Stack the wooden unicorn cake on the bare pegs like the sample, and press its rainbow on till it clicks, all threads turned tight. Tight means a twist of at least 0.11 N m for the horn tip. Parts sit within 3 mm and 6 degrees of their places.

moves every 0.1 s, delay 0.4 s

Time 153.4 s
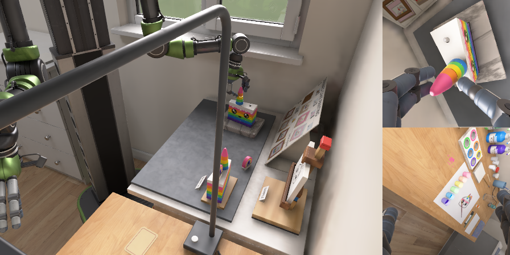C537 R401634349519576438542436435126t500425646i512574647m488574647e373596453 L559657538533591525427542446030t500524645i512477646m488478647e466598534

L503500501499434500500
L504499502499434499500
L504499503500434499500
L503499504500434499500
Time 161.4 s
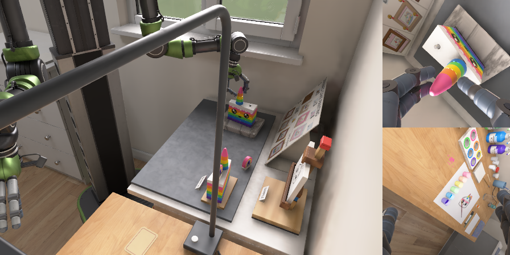C537 R401634349519576438542436435126t500425646i512574647m488574647e373596453 L558658539541591509411542480029t500524646i512478646m488478646e465598535

L504499499499433500500
L504499500499433500500
L504499501499434500500
L504499502499434500500
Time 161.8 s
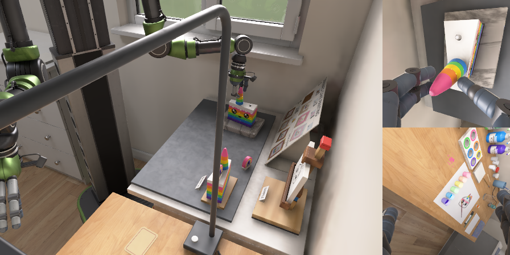C537 R401634349519576438542436435126t500425646i512574647m488574647e373596453 L559658538521591536455541421029t500524646i512478646m488478646e469598534

L504499503500434500500
L503499504500434499500
L502499504500440499500
L501499504500450499500
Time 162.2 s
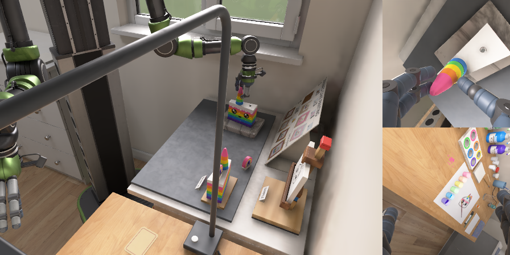C537 R401634349520576438542436435126t500425646i512574647m488574647e373596453 L560658538487591539528541413029t500524646i512478646m488478646e475597534

L500499503500465500500
L500500502500481500500
hold
L499499500
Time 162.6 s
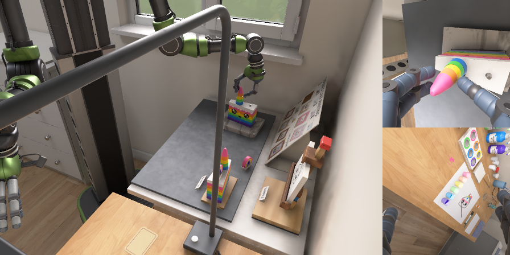C537 R401634349519576438542436435126t500425646i512574647m488574647e373596454 L561658539464591518582541459029t500524646i512478646m488478646e480596535

hold
hold
Lt500495500i500505500m500505500
hold
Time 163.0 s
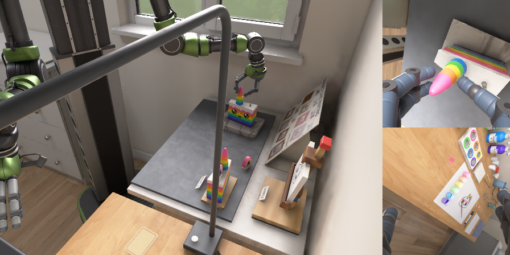C537 R401634349519576438542436435126t500425646i512574647m488574647e373596454 L562658539460591509589541480029t500524646i512478646m488478646e482595535

Lt500495500
Lt500495500i500505500m500505500
Lt500495500i500505500m500505500
Lt500499500i500501500m500501500
Lt500493497i500504498m500504498
Lt500488494i500509496m500509496
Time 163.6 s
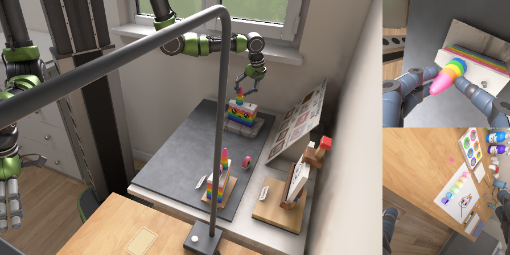C537 R401634349519576438542436435126t500425646i512574647m488574647e373596453 L561658539460591509589541480021t500519646i512481647m488482647e482595535

Lt500484493i500512495m500512495
hold
L499499500500507500500i500512496m500512496
L498499499500519500500
L497499497500535500500
L496499496500549500500
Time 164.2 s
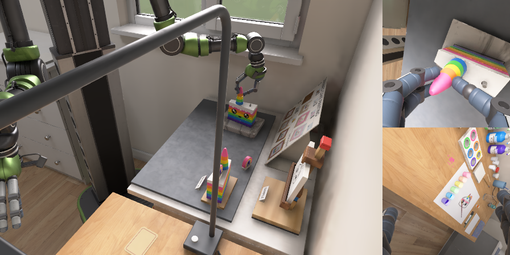C537 R401634349519576438542436435126t500425646i512574647m488574647e373596453 L561658539460591509589541480015t500515644i512484646m488484646e482595535

L495499496500559500500
L494499497500564500500
L493499498500565500500
L493499499500565500500
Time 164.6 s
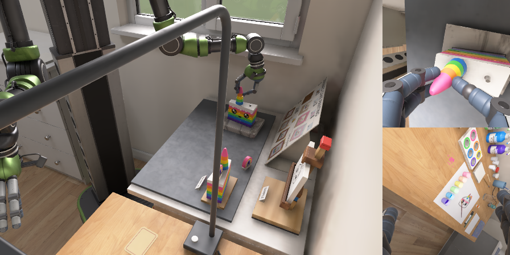C537 R401634349519576438542436435126t500425646i512574647m488574647e373596453 L561658539465591520580541455014t500515644i512484646m488484646e481596535

L493499500500565500500
L493500501500565501500
L494500503500566500500i500514494
L495500503500566500500t500493498i500510496m500506498
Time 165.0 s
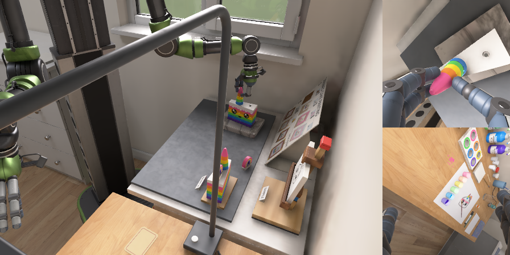C537 R401634349519576438542436435126t500425646i512574647m488574647e373596454 L560658538490591540524541412014t500516644i512484646m488484646e476597534

L496500504500565500500t500492498i500511496
L497500505501565501500t500493498
L498500505501565500500t500491497i500512495m500507497
L498500505501566500500t500489496i500513495m500508497
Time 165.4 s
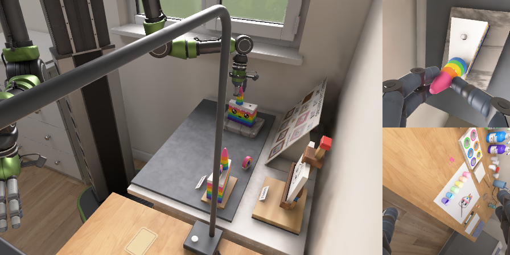C537 R401634349520576438542436435126t500425646i512574647m488574647e373596454 L559658538523591534452541423013t500514644i512483647m488486646e469598534

L500500505501566502500t500488495i500515494m500509496
L501500505502566505500
L502501504504566507500
L503501502506566507500
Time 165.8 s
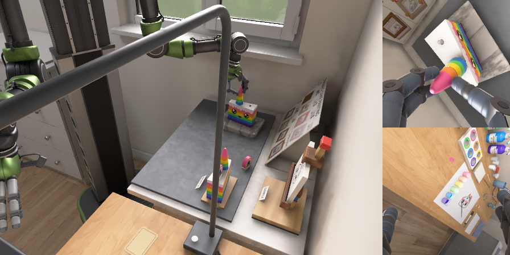C537 R401634349520576438542436436126t500425646i512574647m488574647e373596453 L558658539541591508411541482013t500515644i512483647m488486646e465598535

L503502501508566507500
L503502500510566506500
L502503499511566504500
L502503498512566501500m500506498
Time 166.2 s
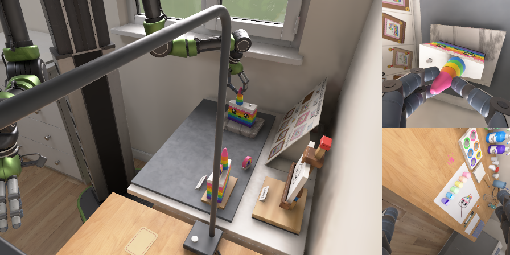C537 R401634349520576438542436436126t500425646i512574647m488574647e373596453 L559658541529593479424536555012t500514644i512483646m488487645e469598535

L501504497512566499500
L500504497511566497500
L499505497510566495500
L498505498509566492500t500486494i500512495m500504500
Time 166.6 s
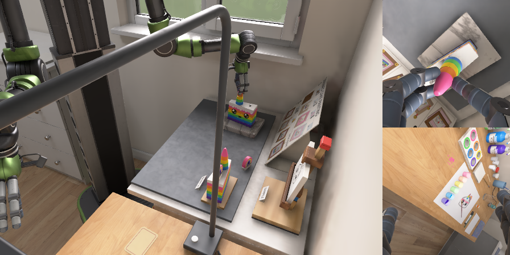C537 R401634349519576438542436435126t500425646i512574647m488574647e373596453 L560658540503597476488524596012t500515644i512484646m488488644e474597535

L497506499507561491500
L496506500505551492500i500515495m500499502
L496506502504535494500i500513496m500502500
L497505503502519496500
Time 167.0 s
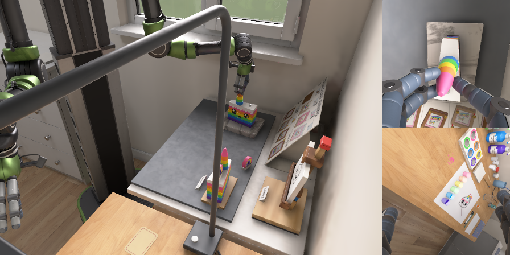C537 R401634349519576438542436435126t500425646i512574647m488574647e373596453 L561658539493599491564511576012t500516645i512483646m488490643e468598534

L497505503i500514495m500498501
Li500514496m500499501
hold
hold
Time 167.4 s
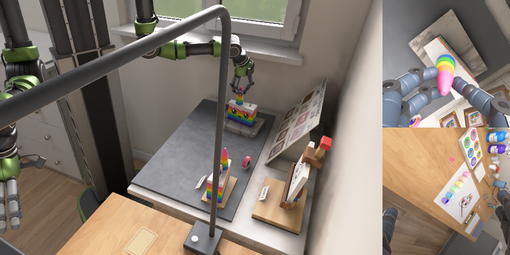C537 R401634349519576438542436435126t500425646i512574647m488574647e373596454 L561658539500600500595500530009t500515644i512482646m488495642e458598534

L497506504t500493498i500507498
Lt500501500i500501500m500501500
Lt500502500i500499500m500498500
L497505504t500503500i500497500m500496501
Lt500503500i500496500m500494502
L498500504t500508500i500491500m500483504
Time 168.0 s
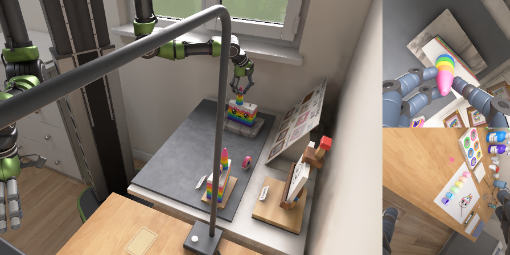C537 R401634349520576438542436435126t500425646i512574647m488574647e373596454 L561658539501600500596499526009t500515644i512481646m488495641e457598534

L498487500t500511501m500474506
L497477492500498501500t500509501i500495500m500469507
L498486470499490500500m500472505
L499505449499479500500m500493501
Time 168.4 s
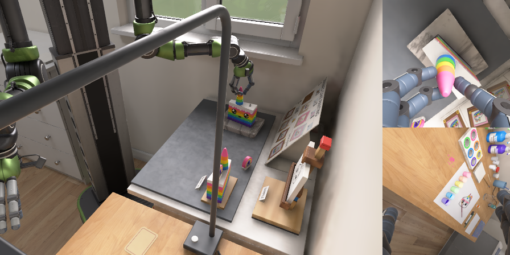C537 R401634348520576438542436435126t500425646i512574647m488574647e373596454 L560659538501600500597499526014t500518644i512479646m488497640e457598534

L500519439499466501500m500503500
L501522442500455500500
L501520449500447500500
L501518457499443500500
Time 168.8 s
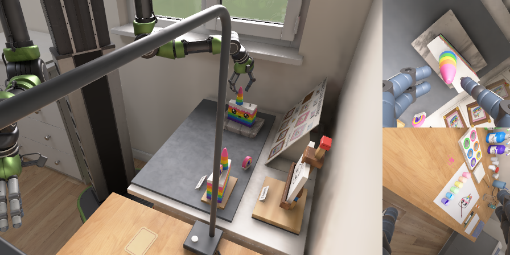C537 R401633349520576438542436436126t500425646i512574647m488574647e373596454 L560653536500600500595500530041t500528645i512472646m488469646e457598534

L500515463498442499500
L500513467498441499500
L499512470497442498500
L499511472496442497500
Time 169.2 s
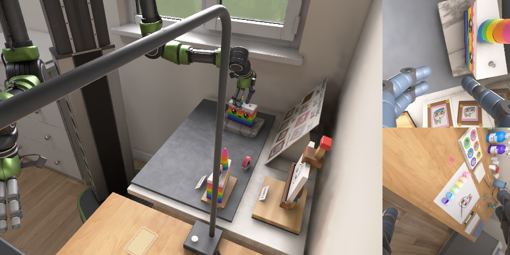C537 R401634349519576438542436435126t500425646i512574647m488574647e373596453 L560661514499600500569501573040t500529645i512472646m488471646e467598531

L498510475494442496500
L499509476492442495500
L499509478492443496500
L499509479492443498500
